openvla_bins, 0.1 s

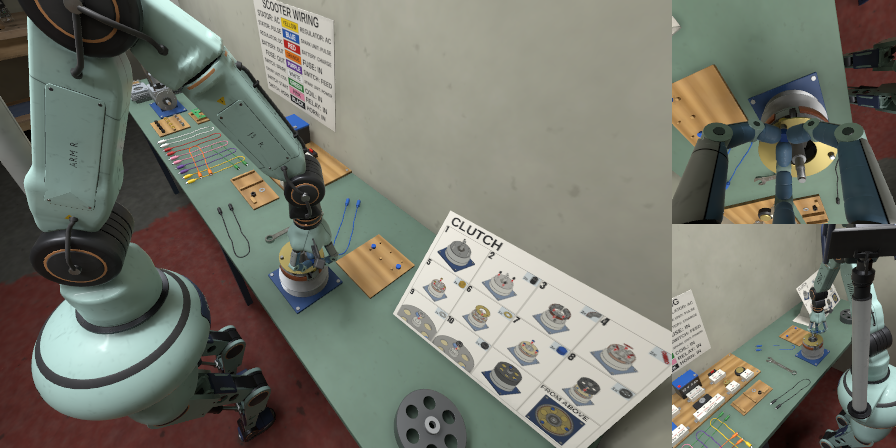R -56 92 745, 1 68 74, -97 -16 16, 8, tips 0 -12 132, 10 6 132, -10 6 132. Base. Camera 736, -2 -68 -73

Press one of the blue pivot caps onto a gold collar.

128 129 129 128 128 128 0 128 128 128 128 128 128 128 128 128 128 128 128
